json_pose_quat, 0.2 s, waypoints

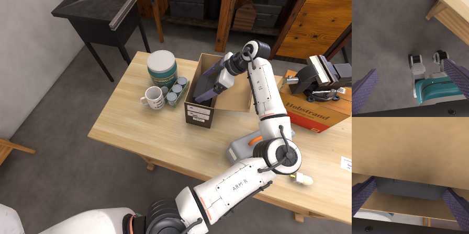R 432 -567 161, 40 41 -82, -72 69 0, 128. L 325 158 388, 0 0 -100, 0 -100 0, 128. Camera 62 -317 748, 44 -13 -89, -44 -89 -9
{"right": {"position": [0.432, -0.567, 0.161], "rotation": [0.278, -0.374, 0.877, 0.118], "gripper": 0.128}, "left": {"position": [0.325, 0.158, 0.388], "rotation": [0.001, 1.000, 0.001, 0.000], "gripper": 0.128}}

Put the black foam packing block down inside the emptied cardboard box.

{"right": {"position": [0.410, -0.567, 0.231], "rotation": [0.284, -0.375, 0.875, 0.113]}, "left": {"position": [0.324, 0.158, 0.388]}}
